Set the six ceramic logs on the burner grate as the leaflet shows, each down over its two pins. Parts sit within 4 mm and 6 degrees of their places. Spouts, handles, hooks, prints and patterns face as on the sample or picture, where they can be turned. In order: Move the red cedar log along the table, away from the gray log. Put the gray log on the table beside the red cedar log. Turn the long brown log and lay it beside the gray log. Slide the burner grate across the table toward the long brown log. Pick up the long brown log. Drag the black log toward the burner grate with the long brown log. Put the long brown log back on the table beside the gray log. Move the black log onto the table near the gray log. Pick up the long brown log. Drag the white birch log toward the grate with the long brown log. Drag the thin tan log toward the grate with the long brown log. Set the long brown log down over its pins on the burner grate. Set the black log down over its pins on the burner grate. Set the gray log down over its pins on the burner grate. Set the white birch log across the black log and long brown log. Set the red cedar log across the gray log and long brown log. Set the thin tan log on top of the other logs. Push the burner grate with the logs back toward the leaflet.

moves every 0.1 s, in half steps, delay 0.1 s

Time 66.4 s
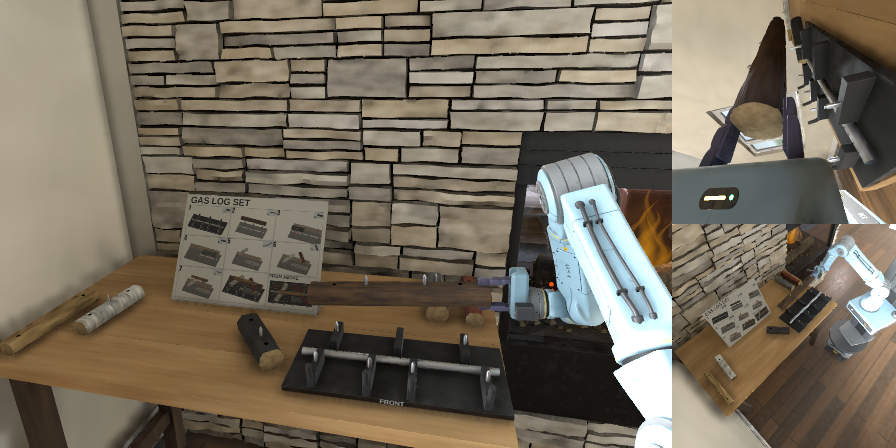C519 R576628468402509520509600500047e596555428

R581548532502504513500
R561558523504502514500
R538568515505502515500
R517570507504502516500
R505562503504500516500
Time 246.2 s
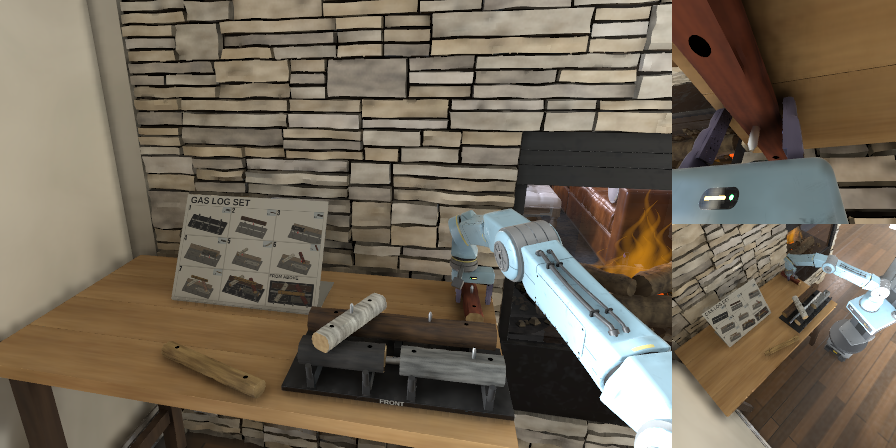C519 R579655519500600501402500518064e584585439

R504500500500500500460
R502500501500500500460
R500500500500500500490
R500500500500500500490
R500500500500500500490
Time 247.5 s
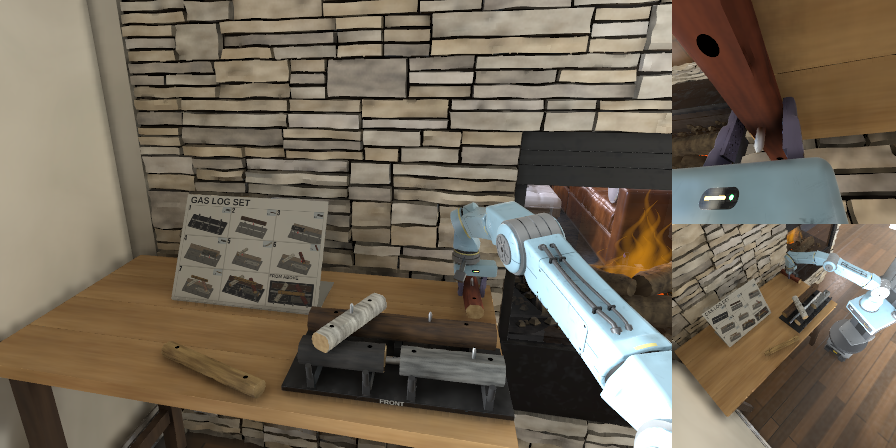C519 R580647519500600501402500518043e584582439

R482412462500490500500
R476424442500484500500
R470440428498480499500
R466460418498480499500
R462474409498478499500
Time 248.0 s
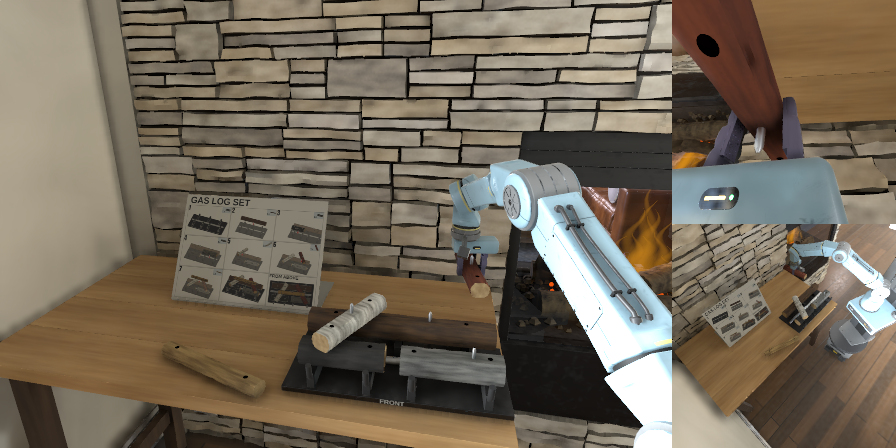C519 R574627504500600501400500505043e581556427

R461482404501478498500
R461488404501478498500
R461490406498478499500
R461490406498478499500
R460488405498478499500
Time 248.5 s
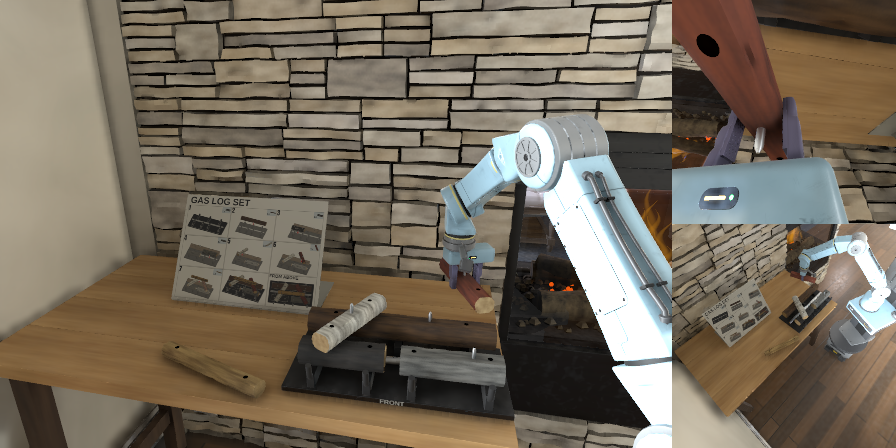C519 R563624478500600501401500484043e577535409

R461488404498478499500
R462490405500478500500
R461490406500480500500
R464492415498484499500
R470498428498486499500
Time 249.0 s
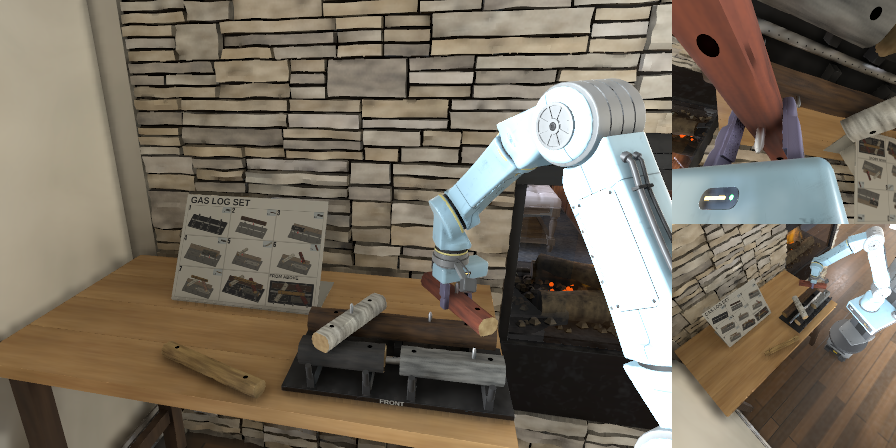C519 R552621452500600501406500465043e575522392

R481508452
R491516479500498500500
R499514495
hold
R500500500
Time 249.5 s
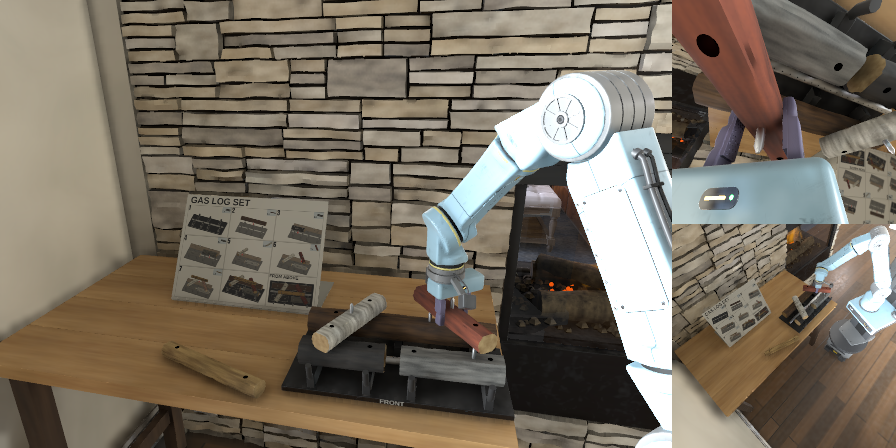C519 R549624443500600500408500460043e574520386

hold
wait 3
R502500501
R502504501501500503500
R502506501
R502506501
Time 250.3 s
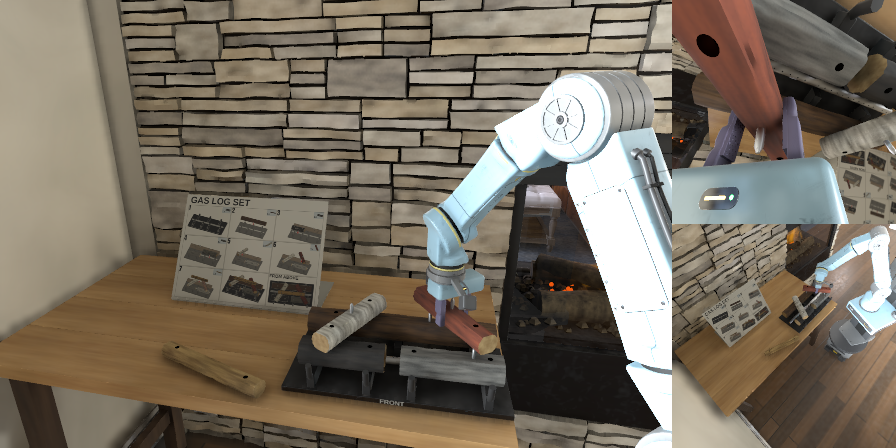C519 R549625443499600501408499460043e574520387

R502506501e505502507
R500508500
R500510500
R498510499
R501508498
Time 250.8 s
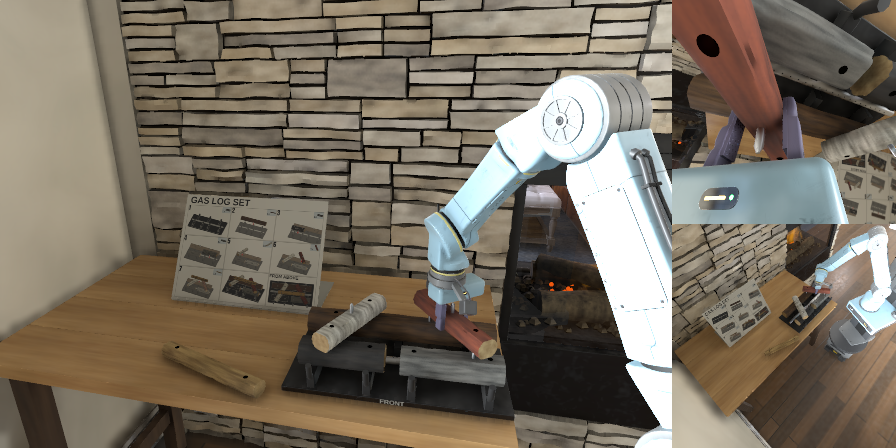C519 R549627443499600501408499460043e574521389

R500510500
R500510500
R500508500
R500508500
R500510500
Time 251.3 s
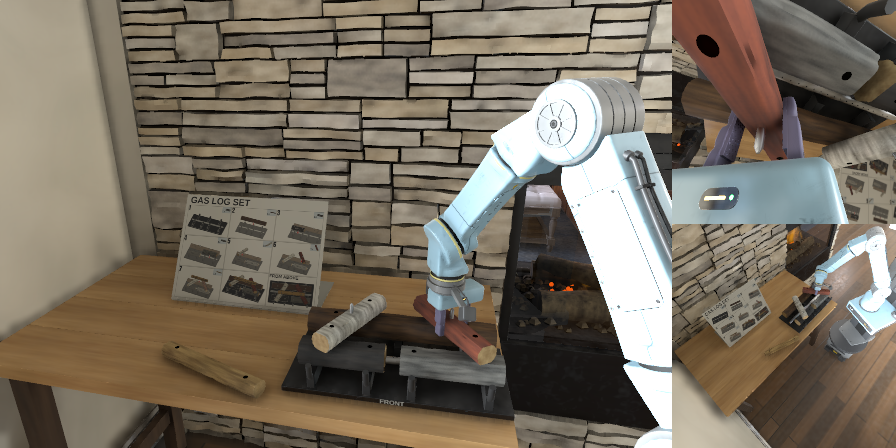C519 R549630443499600501408499460043e574522390

R500510500
R500506500
hold
R500502500500500500514
hold
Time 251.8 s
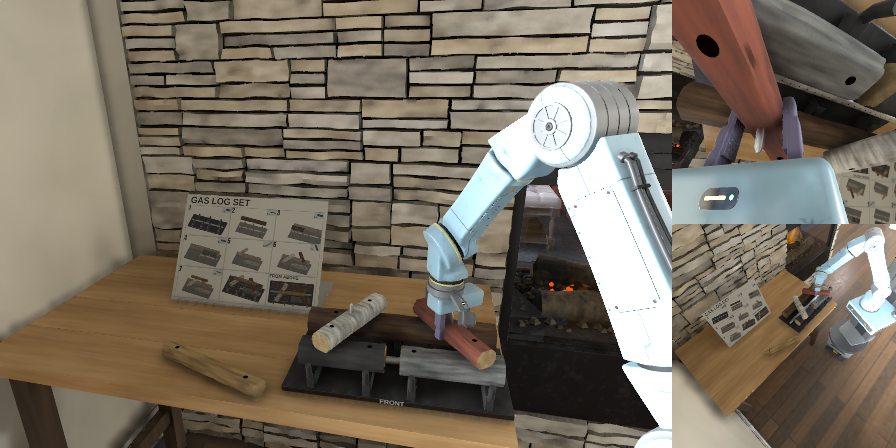C519 R549632443499600501408499460043e573523391

hold
R500500500
R498500499
R495500497
R493500496
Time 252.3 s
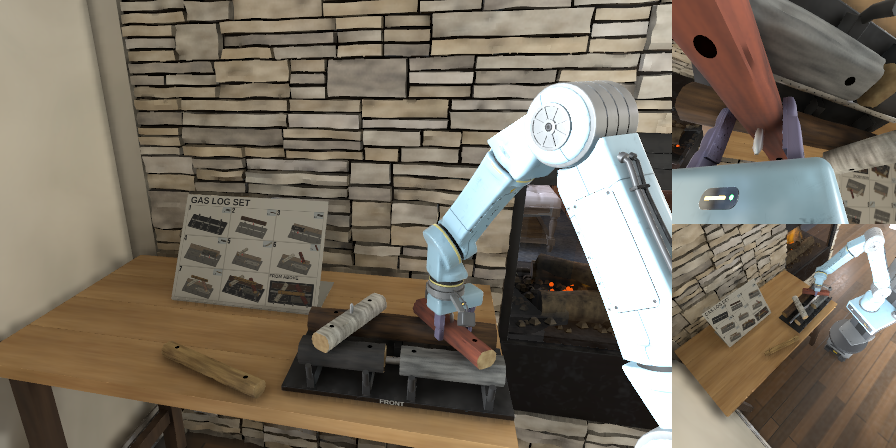C519 R548632443499600501408499460057e573523392

hold
hold
hold
R500488500
R500470500
R500444500
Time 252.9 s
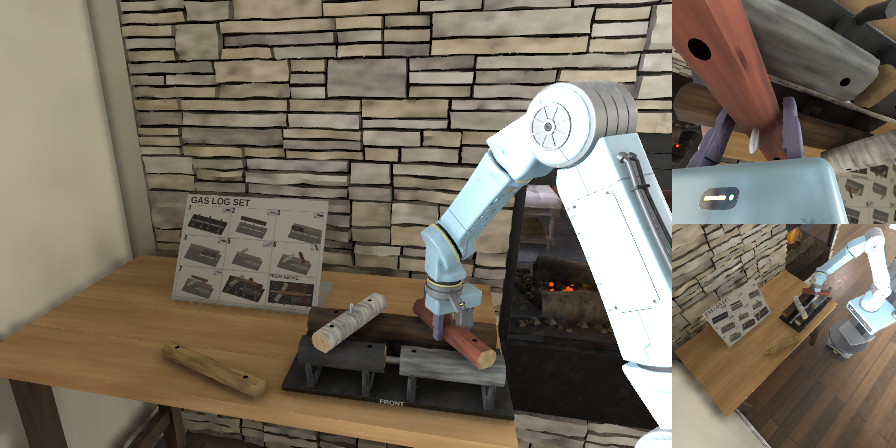C519 R548631443499600501408499460057e573522391

R496424502
R478426499500498500500
R454442496502496501500
R423474493505492503500
R401500492507488504500
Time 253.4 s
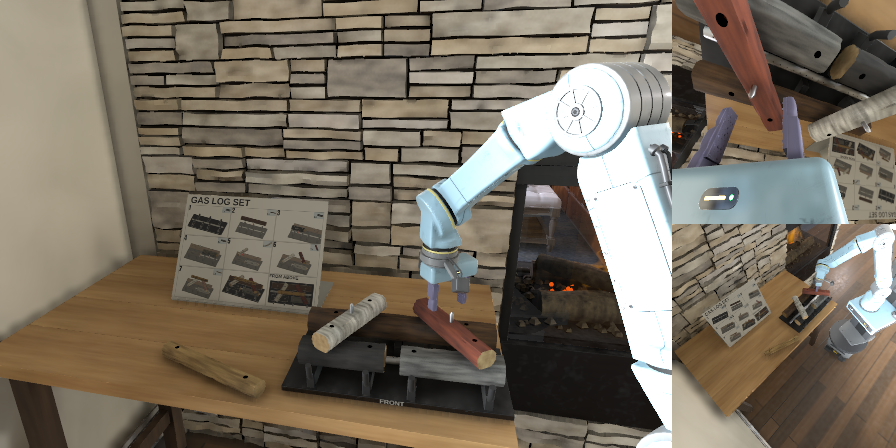C519 R543614442498600502409499459057e575517382

R392514491510484503500
R392514491510484506500
R393512489510484506500
R392512491510482506500
R392512491509482508500
